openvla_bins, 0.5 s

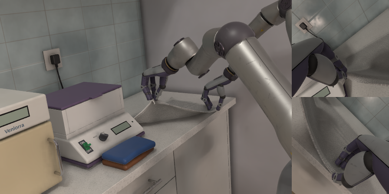R 297 43 1448, 4 95 31, -91 -9 40, 21, tips 17 31 137, 24 69 138, 5 69 138, -13 70 134. L 31 -5 1257, -10 89 44, 75 36 -55, 0, tips 16 -41 137, 23 -55 138, 6 -56 138, -12 -53 133. Camera 1368, -10 -96 -27

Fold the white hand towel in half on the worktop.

128 128 128 128 128 128 22 128 126 128 127 121 128 128 121 128 129 121 128 128 128 128 128 128 128 1 128 128 128 128 128 128 128 128 128 128 128 128
